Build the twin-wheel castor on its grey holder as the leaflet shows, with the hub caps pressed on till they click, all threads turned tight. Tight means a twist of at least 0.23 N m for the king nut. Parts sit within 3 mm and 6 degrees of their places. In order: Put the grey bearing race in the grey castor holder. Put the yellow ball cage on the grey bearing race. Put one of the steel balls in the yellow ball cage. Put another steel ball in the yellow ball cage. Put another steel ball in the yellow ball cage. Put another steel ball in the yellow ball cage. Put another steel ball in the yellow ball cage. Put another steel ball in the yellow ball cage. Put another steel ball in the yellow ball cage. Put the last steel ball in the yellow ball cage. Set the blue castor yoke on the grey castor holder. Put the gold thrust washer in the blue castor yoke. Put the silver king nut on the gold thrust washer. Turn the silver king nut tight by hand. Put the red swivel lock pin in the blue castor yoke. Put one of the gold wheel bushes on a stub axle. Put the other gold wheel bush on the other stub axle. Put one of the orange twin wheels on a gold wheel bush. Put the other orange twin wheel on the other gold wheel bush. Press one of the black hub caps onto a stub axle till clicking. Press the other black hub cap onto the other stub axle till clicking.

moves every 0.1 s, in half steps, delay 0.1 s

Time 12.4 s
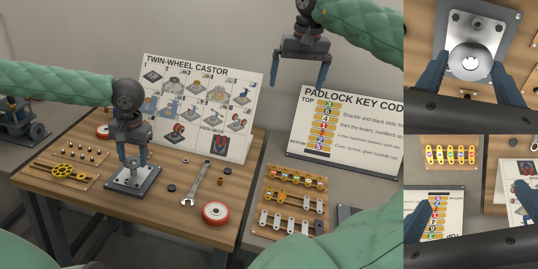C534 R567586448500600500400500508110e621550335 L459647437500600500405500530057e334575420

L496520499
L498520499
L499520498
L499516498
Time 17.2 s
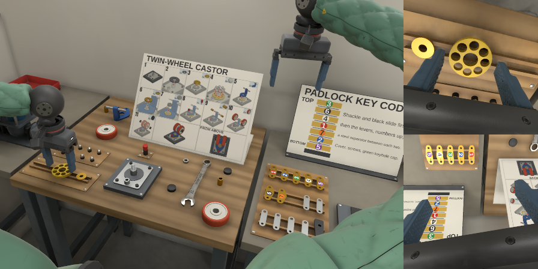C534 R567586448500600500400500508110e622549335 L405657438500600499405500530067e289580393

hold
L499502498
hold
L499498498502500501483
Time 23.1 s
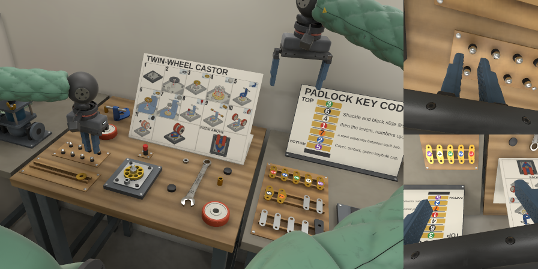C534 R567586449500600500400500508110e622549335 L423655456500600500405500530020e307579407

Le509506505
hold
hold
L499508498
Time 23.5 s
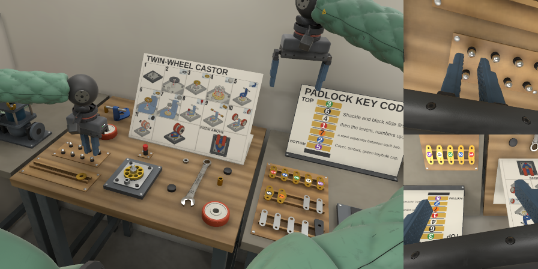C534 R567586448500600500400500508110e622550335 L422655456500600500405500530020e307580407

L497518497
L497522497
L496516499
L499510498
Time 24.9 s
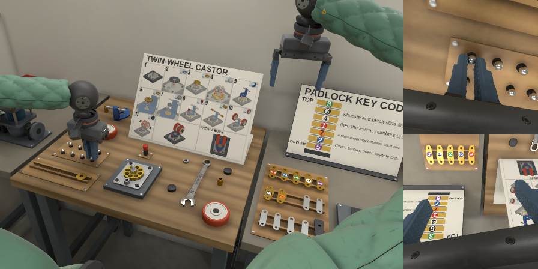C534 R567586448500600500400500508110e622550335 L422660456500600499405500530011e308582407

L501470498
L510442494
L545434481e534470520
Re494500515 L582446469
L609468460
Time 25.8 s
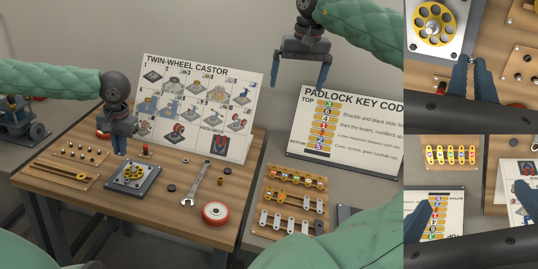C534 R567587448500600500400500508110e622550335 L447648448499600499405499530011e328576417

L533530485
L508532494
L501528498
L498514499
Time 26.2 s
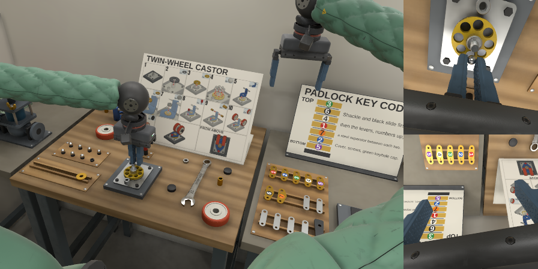C534 R567586448500600500400500507110e621549335 L460653443500600500405500530011e337580421

hold
L499498498
hold
hold
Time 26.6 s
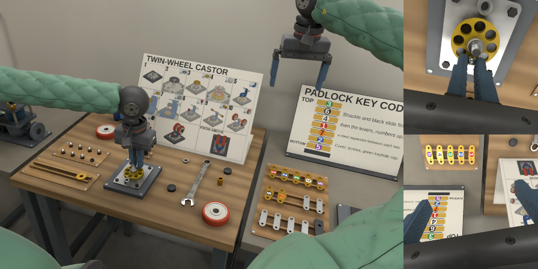C534 R567586448500600500400500508110e622549335 L460656443500600500405500530011e337581421

hold
hold
L496496499
hold
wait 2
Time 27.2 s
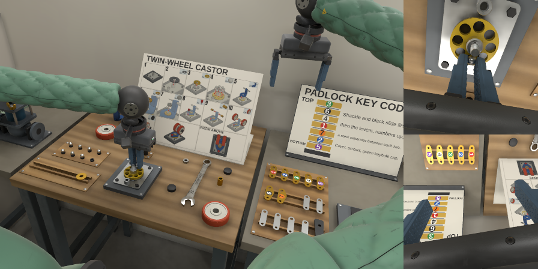C534 R567586448500600500400500508110e622549335 L460656443500600500405500530011e337581421

L499498498502500501505
hold
hold
hold
hold
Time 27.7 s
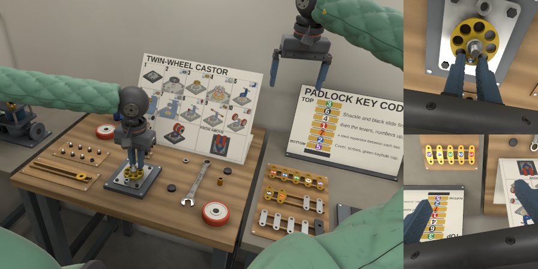C534 R567586448500600500400500508110e622549335 L460656443500600500405500530016e337581421

hold
L496484499e505496504
L494460500e502480501
L471454515
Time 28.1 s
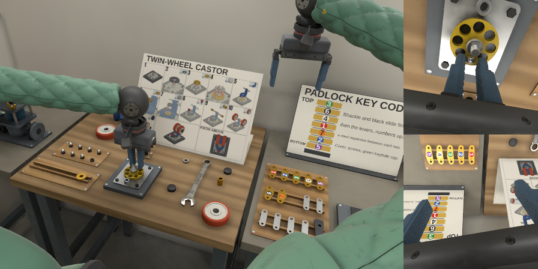C534 R567586448500600500400500508110e622549335 L460655443500600500405500530016e337581421

L435472538
L406494554498500499504
L393506561e435512473
Re494504515 L395512562e439508472
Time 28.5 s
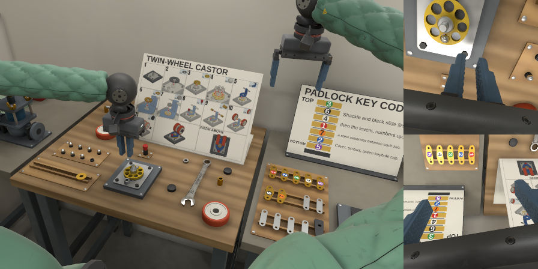C534 R567586448500600500400500508110e622549335 L449649450500600500405500530016e327578417

L400512559e449510475
L420516546502500501500e464518481
L445518532e480516490
L468520516e496516499
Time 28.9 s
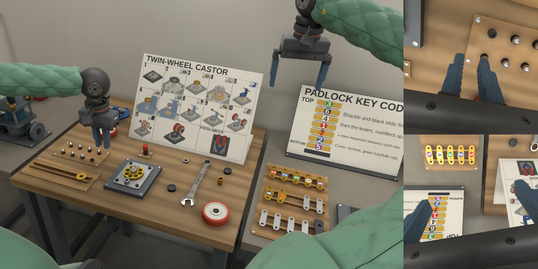C534 R567586448500600500400500508110e622549335 L429652462500600500405500530020e314579411

hold
hold
hold
hold
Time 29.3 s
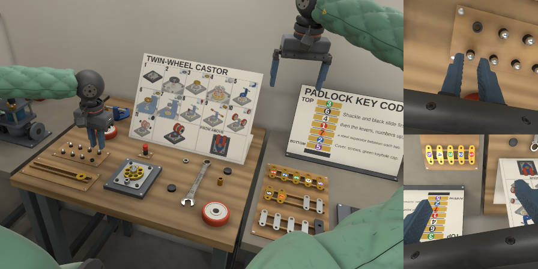C534 R567586448500600500400500508110e622549335 L425655465500600500405500530020e312580410

hold
hold
L501498498
hold
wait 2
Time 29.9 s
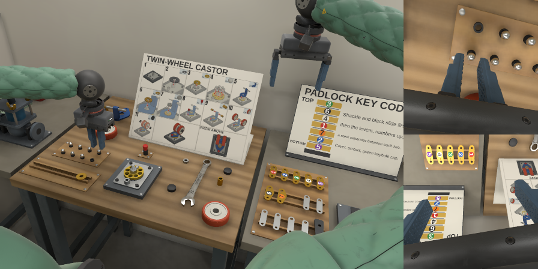C534 R567586448500600500400500508110e622549335 L425655464500600500405500530020e312580410

L497508497
L497518497
L497522497
L499518498
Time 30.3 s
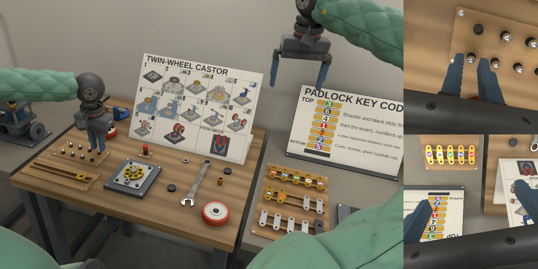C534 R567586448500600500400500508110e622549335 L425658464500600500405500530020e312581410

L499510498
hold
hold
L497496497500500500489
hold
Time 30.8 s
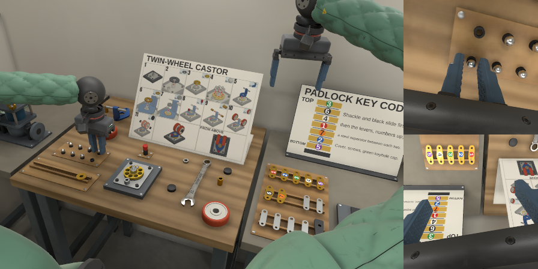C534 R567586448500600500400500508110e622549335 L425660464500600500405500530020e312583410

hold
hold
hold
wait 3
L501472498
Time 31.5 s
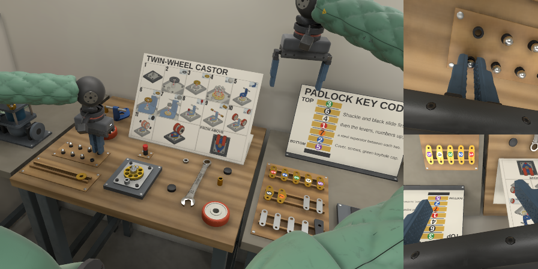C534 R567586448500600500400500508110e622549335 L425660464500600500405500530011e312583410

Re492500514 L504444493e509478505
L522424473e516470509
L543424450e525472513
L565448431e542484522
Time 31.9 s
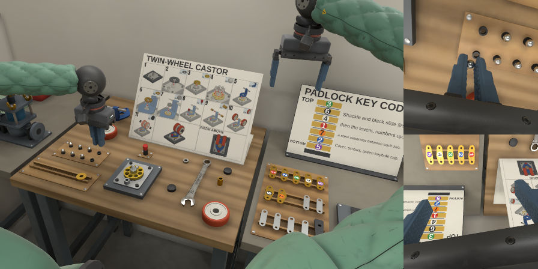C534 R567586448500600500400500508110e622549335 L428649461500600500405500530011e313578410

Re493508519 L577478418e552494529
L584496409e560498530
L583502411
L577508418
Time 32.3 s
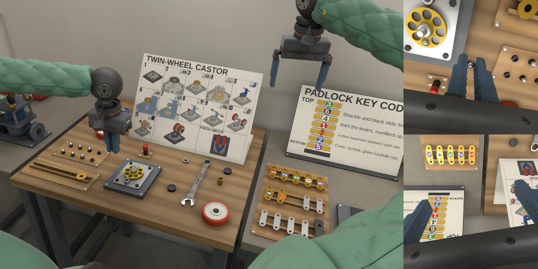C534 R567587448500600500400500508110e622550335 L445645444500600500405500530011e321574414

L567518425499502498500
L541534451
L514540481
L499536498e511524505
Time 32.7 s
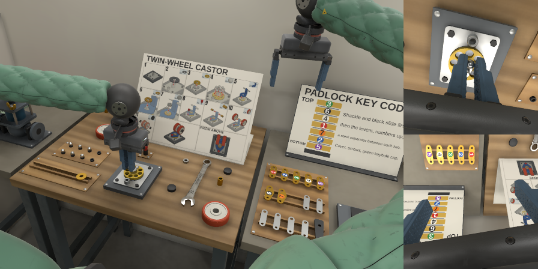C534 R567586448500600500400500507110e621550335 L457650432500600500405500531011e331577419

L497528497e512516508
L499514498
hold
hold
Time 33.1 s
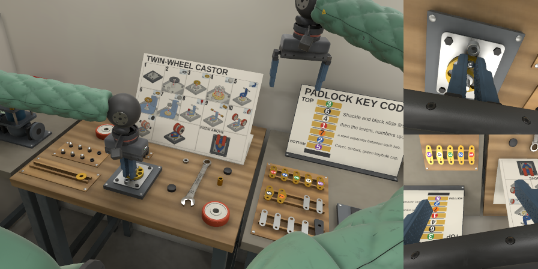C534 R567586448500600500400500508110e622549335 L457656431500600500405500531011e332580419

hold
L496498499500500500505
hold
hold
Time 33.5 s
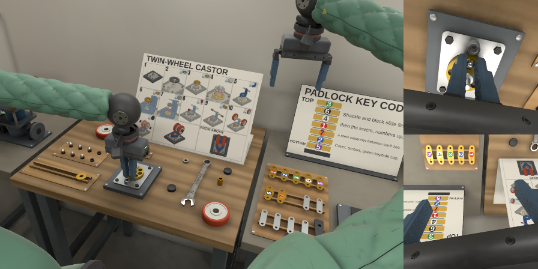C534 R567586448500600500400500508110e622549335 L457656432500600500405500531016e332580419

L499496498
L499492498
L498470499500502500500
L489446503500506500500
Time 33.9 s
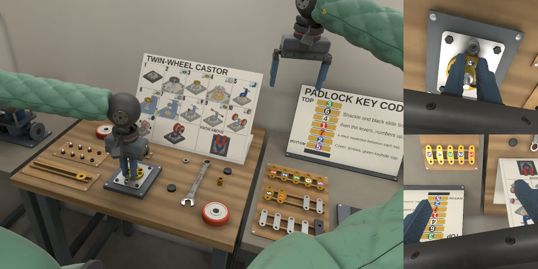C534 R567586448500600500400500508110e622549335 L457655432500600500405500531016e332580419

L456444525500520500500
L420458546500534500504
L398478560500538500500e426494467
L390492566500540500500e429502465
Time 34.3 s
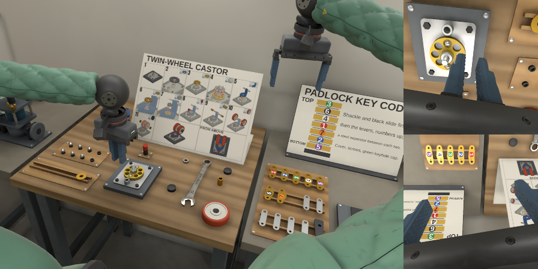C534 R567586448500600500400500508110e622549335 L446645438500600500411500546016e324576416

L389502568500542500500e433506464
L394508568502542501500e441512467
L405524558502538501500e452520470
L419534550500536500500e463520477
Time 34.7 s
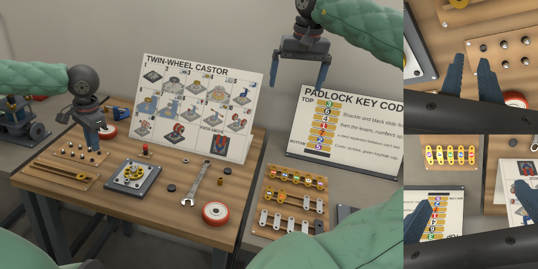C534 R567586448500600500400500508110e622549335 L424646453500600500429500570020e308576407

L444544530500528500500
L475534514502518501500
L494526500
hold
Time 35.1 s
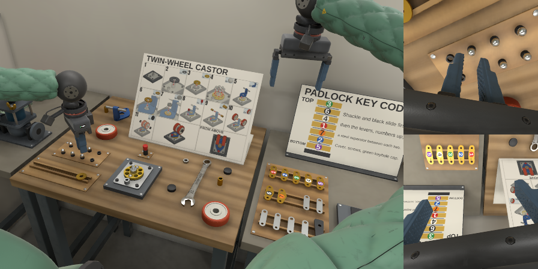C534 R567586448500600500400500508110e622550335 L414654458500600500442500581020e302579403

L499496498500500500500
hold
hold
L499510498
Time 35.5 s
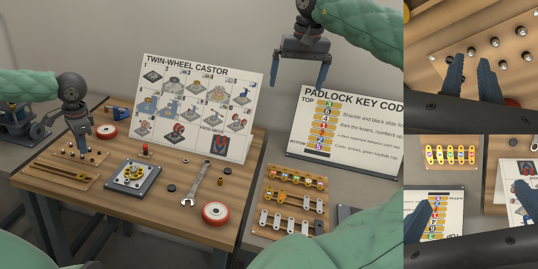C534 R567586448500600500400500508110e622550335 L414655458500600500443500582020e302580403

L497520497
L497524497
L498516499
L499510498
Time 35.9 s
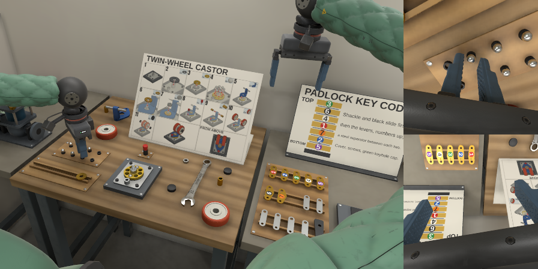C534 R567586448500600500400500508110e622550335 L414659458500600500443500582020e302582403

hold
hold
L498496499500500500489
hold
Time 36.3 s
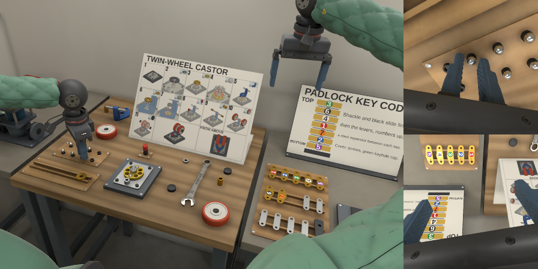C534 R567586448500600500400500508110e622550335 L414660458500600500443500582020e302583403

hold
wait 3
L499466498501506498500
L501432496501512498500e507472504
L518398488502520501500e518454511
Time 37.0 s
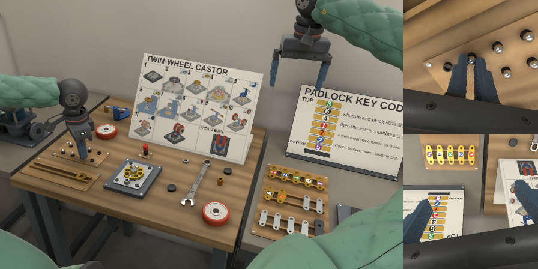C534 R567586448500600500400500508110e622550335 L414658458500600500444501583011e302582403

L540390478502526501500e532454519
L573414462500532500500e551464531
L599454453498532499500
L617476446500532500500
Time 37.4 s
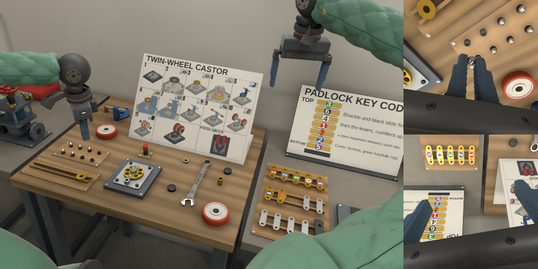C534 R567586448500600500400500508110e622550335 L422639454500600501459500591011e306572405

L620492443500532500500e599498553
L618500442500532500500
L616508441500532500500
L598538449501530498500
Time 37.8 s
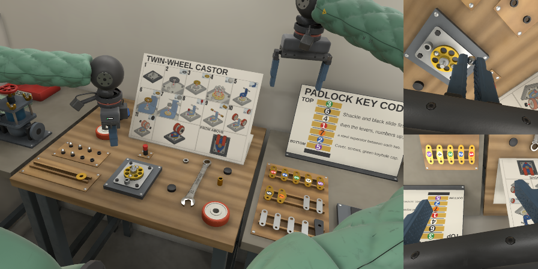C534 R567586449500600500400500508110e622550335 L444636445500600500479500598011e324570415

L575566463501530498500e575544530
L539570480501522498500e549544518
L513560491500514500500e528534510
L499544498
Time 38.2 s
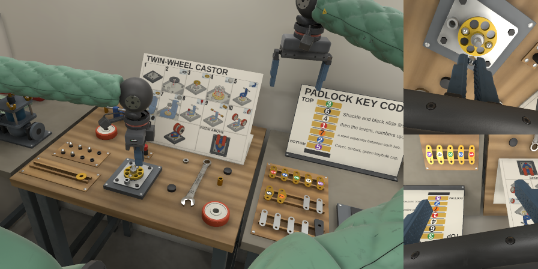C534 R567586448500600500400500507110e621549335 L464648435500600500502500600011e339576421

L497532497
L499516498
hold
hold
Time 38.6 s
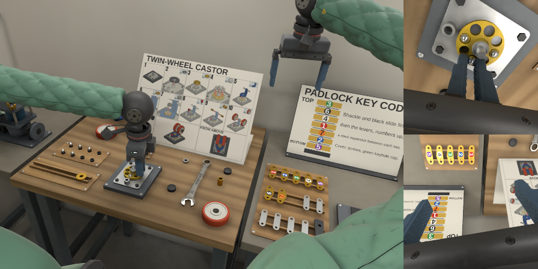C534 R567586448500600500400500508110e622549335 L464656435500600500504500600011e340580422

hold
hold
hold
L496496499
hold
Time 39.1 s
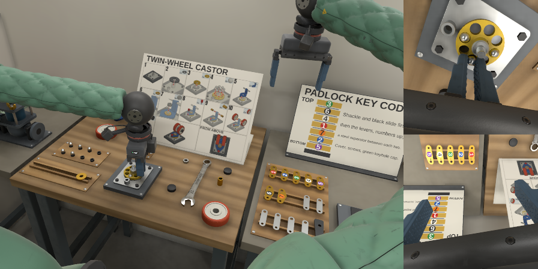C534 R567586448500600500400500508110e622549335 L464656435500600500504500600011e340580422

hold
hold
L497498497500500500505
hold
hold
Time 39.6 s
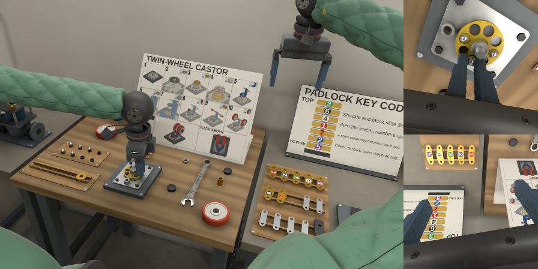C534 R567586448500600500400500508110e622549335 L464656435500600500504500600016e340580422

hold
L498482499
L498454499
L478434510
L446428530
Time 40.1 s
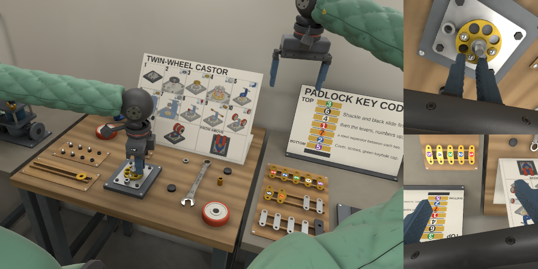C534 R567586448500600500400500508110e622549335 L464654436500600500504500600016e340578422

L414442553501500498504e434476475
L398470565e427492471
L389490570e430506470
L389498570e434506469
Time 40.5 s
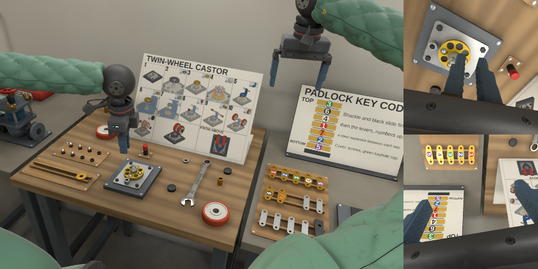C534 R567586448500600500400500508110e622549335 L449641445501600501504499600017e326573416

L393502569
L393506569
L402524561
L425556545e475534487
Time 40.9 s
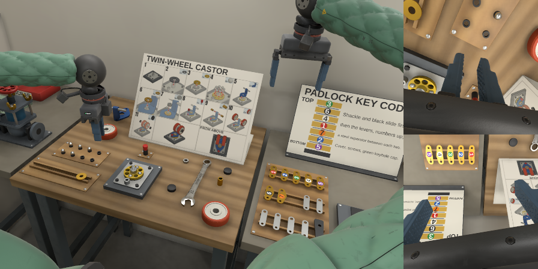C534 R567586448500600500400500508110e622550335 L426642460501600500505500600020e311574409

L450570530e496536499
L477554514e507528506
L493530502
L499510498
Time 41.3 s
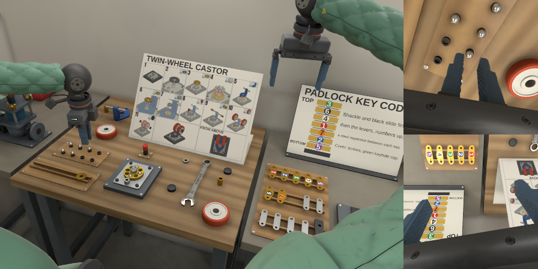C534 R567586448500600500400500508110e622549335 L415654468501600500504500600020e306580406

L499498496500500500500
hold
hold
L498498499
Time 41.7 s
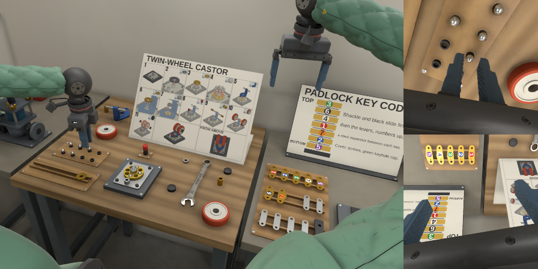C534 R567586448500600500400500508110e622549335 L415655467500600500505500600020e306580406

hold
L500498500
L501498498
hold
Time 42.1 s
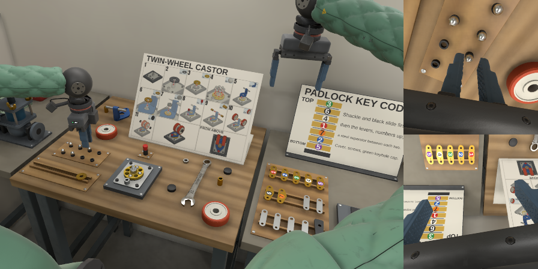C534 R567586448500600500400500508110e622549335 L415655468500600500505500600020e306581406

hold
hold
L497508497
L495518496
L495522496
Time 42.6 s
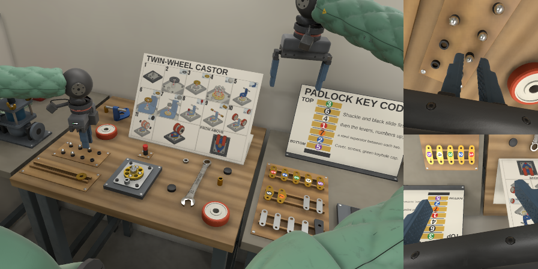C534 R567586448500600500400500508110e622549335 L416656468500600500505500600020e306581406

L497518497
L499510498
hold
hold
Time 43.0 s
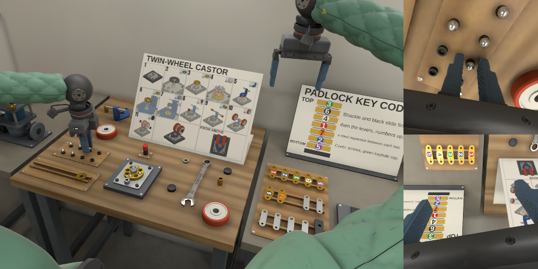C534 R567586448500600500400500508110e622549335 L415660467500600500505500600020e306583406

L499496498500500500489
hold
hold
hold
hold
